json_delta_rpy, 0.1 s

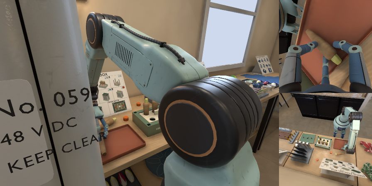R 425 75 31, -56 4 -83, 83 -6 -56, 48, tips 0 -32 147, 28 16 146, -28 16 147. Base. Camera -134 198 449, 80 -50 -34, -53 -84 0

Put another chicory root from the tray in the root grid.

{"arm": {"rotation": {"roll": -0.2, "pitch": 0.1, "yaw": 0.0}}}
